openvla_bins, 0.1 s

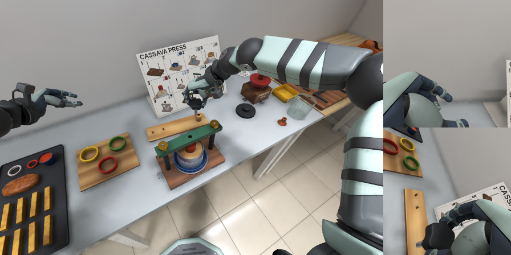R 15 -88 592, 0 65 76, -89 -35 29, 39, tips 13 13 105, 21 64 105, 5 66 106, -8 34 48. L -357 -86 506, 61 -5 79, 66 58 -47, 20, tips 13 -17 105, 13 -62 106, 6 -36 62, -8 -34 55. Base. Head -5 50. Camera 606, 0 -64 -77

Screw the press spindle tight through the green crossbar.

126 134 111 129 123 122 76 128 128 128 128 128 128 128 128 128 128 128 128 128 128 128 128 128 128 63 128 128 128 128 128 128 128 128 128 128 128 128 128 128 128 128 128
